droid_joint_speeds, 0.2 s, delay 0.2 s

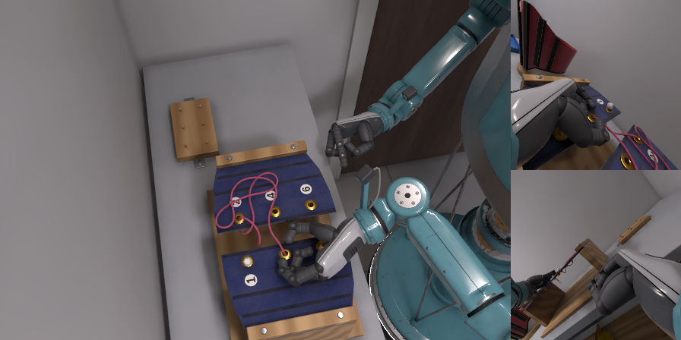R joints -23 27 -18 99 7 28 96, 351 -157 812, 45 89 0, 89 -45 1, 0, tips 21 44 80, 18 47 124, 6 44 74. L joints 42 13 -79 97 143 88 -14, 537 19 889, 83 -44 -35, -47 -88 0, 14, tips 17 -26 106, 17 -68 107, 6 -42 71. Torso joints 303. Base. Camera 636 326 1674, -11 -51 -85, -97 25 -3

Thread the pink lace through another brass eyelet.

[0.01, 0.00, 0.00, -0.02, 0.00, 0.01, 0.00, 1.00, 0.000, 0.000, 0.000, 0.000, 0.000, 0.000, 0.000, 0.000, 0.000, -0.15, 0.31, -0.26, 0.50, -0.37, 0.02, 0.21, 0.84, 0.000, 0.000, 0.000, 0.000, 0.005, 0.000, 0.001, -0.003, -0.008, 0.003, 0.000, 0.000, 0.00]
